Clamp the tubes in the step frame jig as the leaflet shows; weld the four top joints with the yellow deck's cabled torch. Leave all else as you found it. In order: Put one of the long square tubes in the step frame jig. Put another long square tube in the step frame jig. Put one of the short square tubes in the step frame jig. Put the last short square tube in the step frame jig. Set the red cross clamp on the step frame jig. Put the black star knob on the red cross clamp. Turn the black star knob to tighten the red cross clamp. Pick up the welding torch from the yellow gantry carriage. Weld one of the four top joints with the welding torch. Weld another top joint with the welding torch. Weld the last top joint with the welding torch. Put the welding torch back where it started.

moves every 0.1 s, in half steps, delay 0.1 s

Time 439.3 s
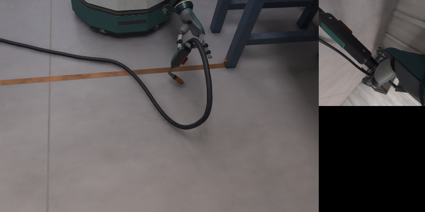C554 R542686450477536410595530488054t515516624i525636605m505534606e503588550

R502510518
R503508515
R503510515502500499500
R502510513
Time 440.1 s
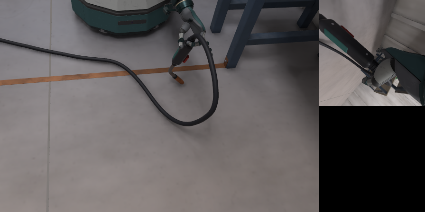C554 R544689453478537409595529489054t515516624i525636605m505535606e503588551

R501516509503500501500
R501516509
R501516509
R500516510
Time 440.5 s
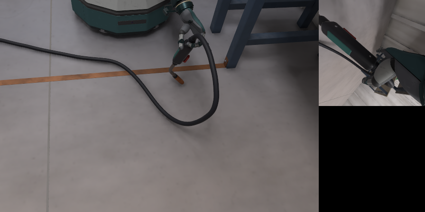C554 R544691454479537410595529490055t515516624i525636605m505535606e504589550

R501514509
hold
R499506506
hold
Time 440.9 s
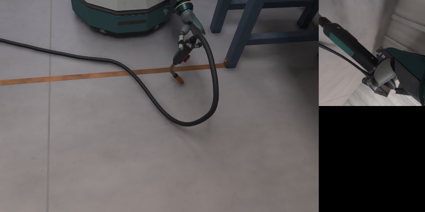C554 R544692455479537410595529490054t515516624i525636605m505535606e504590550

Rt500499500
Rt500488500
Rt500490500
Rt500491500
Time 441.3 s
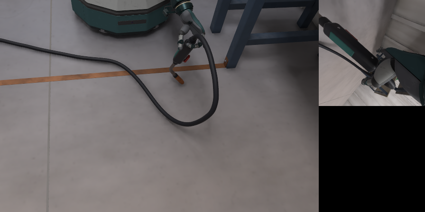C554 R544692455479537410595529490063t515508625i525636605m505535606e504589550

Rt500494500
hold
hold
hold
